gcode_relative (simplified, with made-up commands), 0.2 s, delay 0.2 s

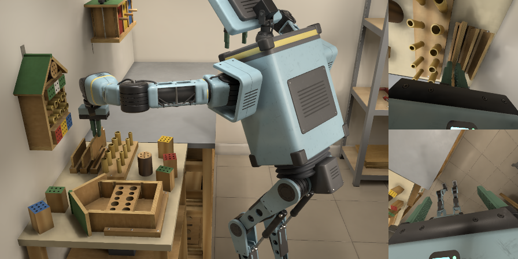R 399 -166 1175, 0 0 -100, 0 -100 0, 110. L 511 546 916, 0 1 -100, 73 68 0, 8. Base. Camera -837 1251 1665, 66 -61 -45, -68 -73 -1

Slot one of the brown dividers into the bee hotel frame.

T2 G91 G1 X-31.6 Y-19.8 Z17.1 A0.0 B0.0 C0.0 S0.0
